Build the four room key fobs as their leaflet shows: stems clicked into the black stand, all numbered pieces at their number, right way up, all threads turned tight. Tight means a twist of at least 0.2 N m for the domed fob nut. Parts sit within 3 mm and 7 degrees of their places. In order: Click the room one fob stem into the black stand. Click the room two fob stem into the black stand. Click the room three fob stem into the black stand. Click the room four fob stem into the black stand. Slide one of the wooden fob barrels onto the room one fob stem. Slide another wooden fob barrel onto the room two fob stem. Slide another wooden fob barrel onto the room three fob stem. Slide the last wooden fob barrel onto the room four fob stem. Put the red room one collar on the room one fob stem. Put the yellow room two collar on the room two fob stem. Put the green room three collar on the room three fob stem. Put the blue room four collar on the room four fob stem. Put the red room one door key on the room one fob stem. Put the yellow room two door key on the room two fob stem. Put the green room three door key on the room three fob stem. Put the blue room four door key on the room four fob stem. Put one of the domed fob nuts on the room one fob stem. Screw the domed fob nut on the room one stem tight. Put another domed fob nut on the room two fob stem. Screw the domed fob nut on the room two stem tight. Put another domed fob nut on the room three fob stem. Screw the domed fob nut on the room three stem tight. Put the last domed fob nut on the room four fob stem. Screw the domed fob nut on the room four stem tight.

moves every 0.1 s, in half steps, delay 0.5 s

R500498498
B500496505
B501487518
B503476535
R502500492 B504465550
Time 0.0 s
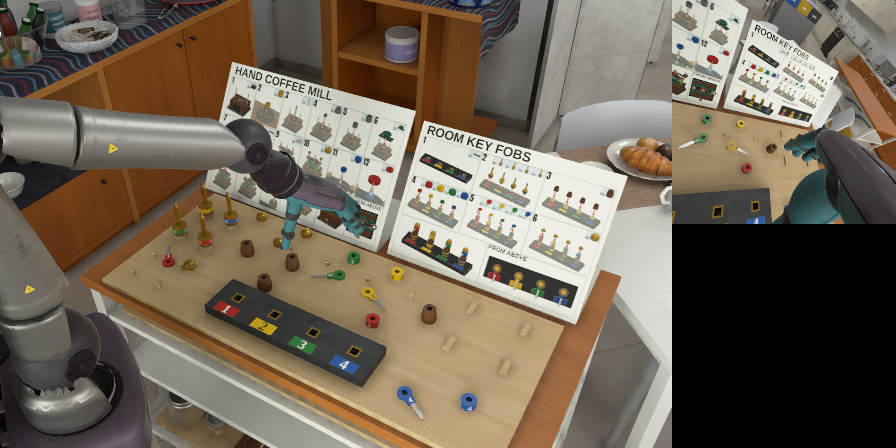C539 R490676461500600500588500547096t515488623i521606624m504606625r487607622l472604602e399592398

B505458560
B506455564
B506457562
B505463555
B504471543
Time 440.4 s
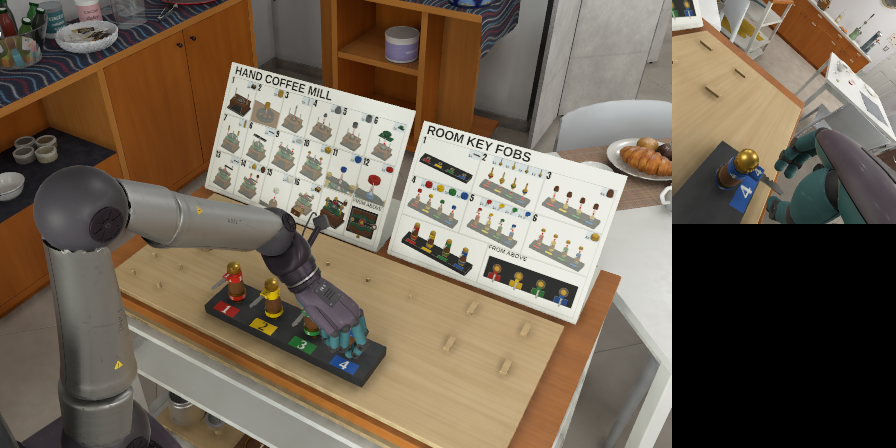C539 R499717437500600500586500450030t515525624i524570625m506569625r490540566l479539560e429614393

hold
hold
R500498498
hold
hold
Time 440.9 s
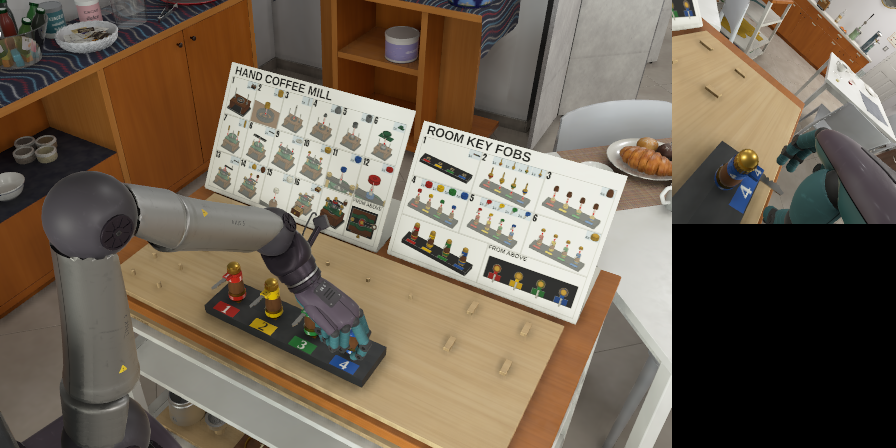C539 R499717437500600500586500450058t515510624i524584626m506583625r490540566l479539560e432614390

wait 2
R500492498
R500478498
R500460498
R500440498
R498430498500486500500
R498430496500462502500
R498438496500438502500
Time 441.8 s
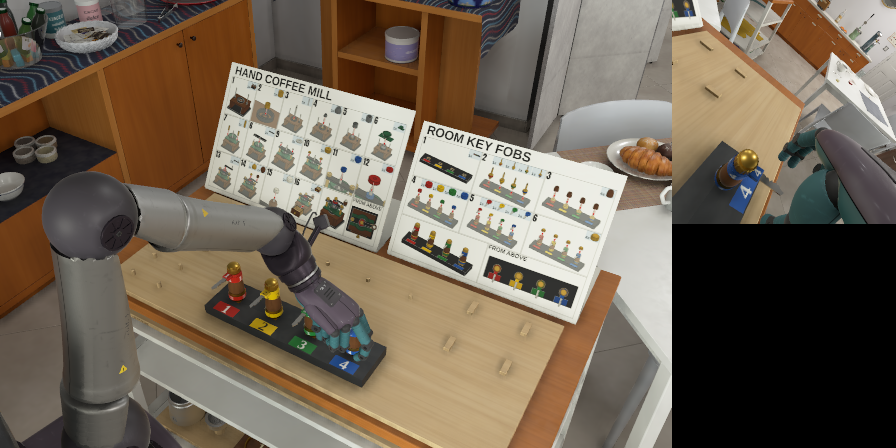C539 R499716437500600500586500450063t515508624i524585625m506585625r490540566l479539560e431614390

R496448494502424500500
R496456494502416500500
R496462494500412500500
R496462494500410500500
R496462492500412498500
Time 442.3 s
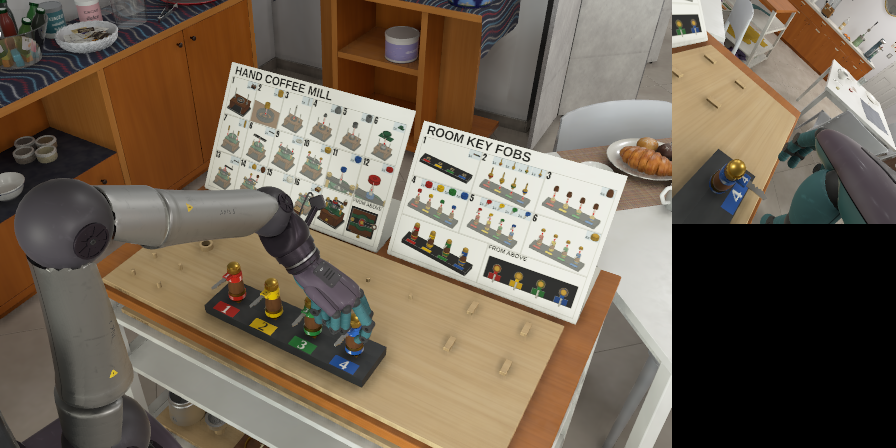C539 R499704437500600500592500461063t515508624i524585625m506585625r490540566l479539560e422613382

R496460490502414498500
R494456490502414498500
R494456490502424498500
R493466488502448498500
R493478488
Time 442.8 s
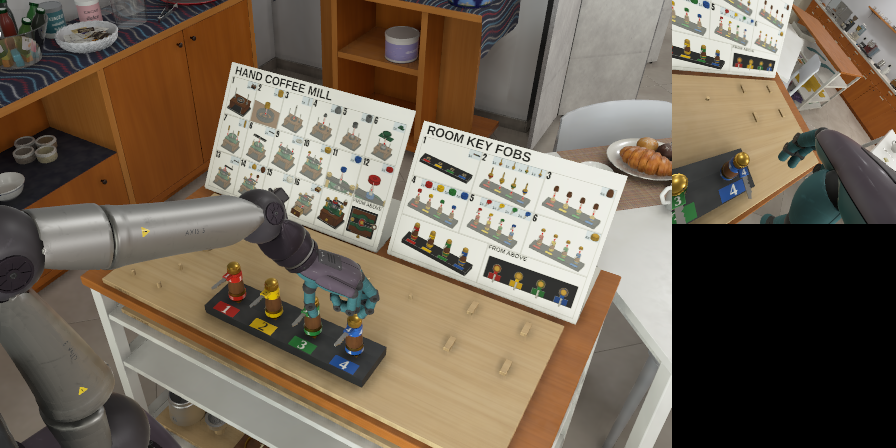C539 R498695437499600499597502523063t515508624i524585625m506585625r490540566l479539560e410614371

R492490492500490500500
R496494496
hold
hold
hold
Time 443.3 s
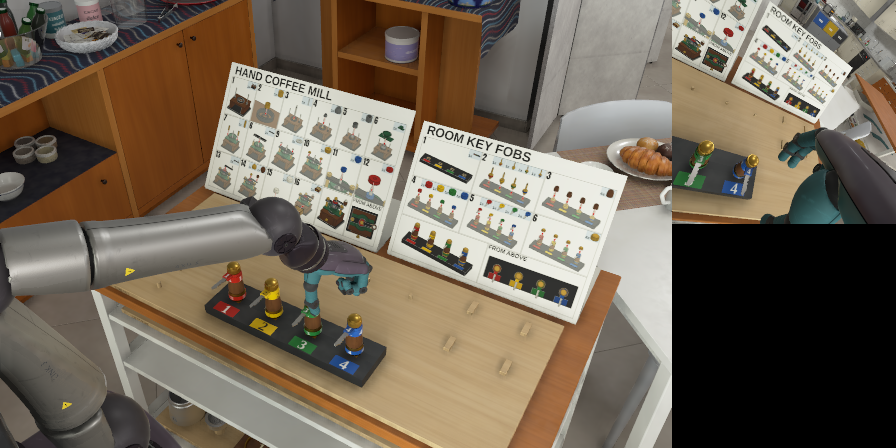C539 R497687434500600500573500569063t515508624i524585625m506585625r490540566l479539560e407615366

hold
hold
R500500500
hold
hold
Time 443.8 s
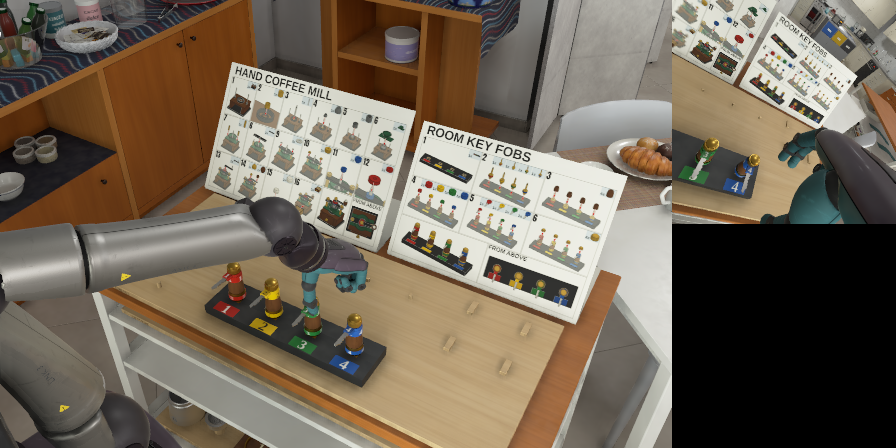C539 R496686434500600500571500571063t515508624i524585625m506585625r490540566l479539560e407615365

R500500500
hold
hold
hold
hold
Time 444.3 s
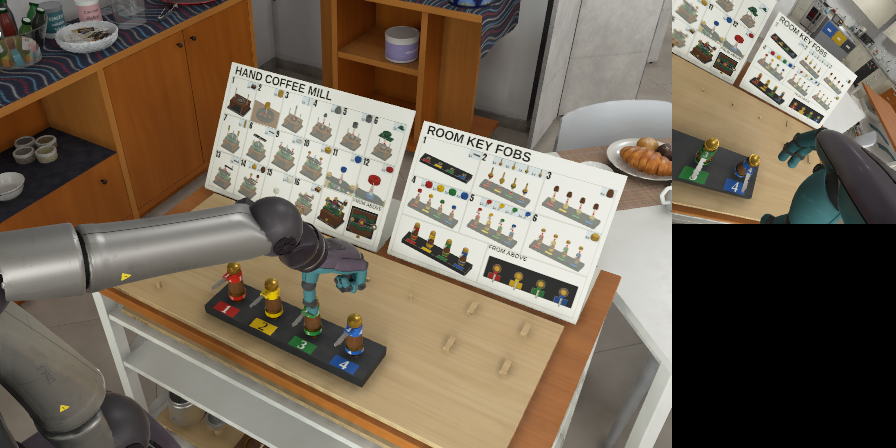C539 R496686434500600500571500571063t515508624i524585625m506585625r490540566l479539560e407615365

done
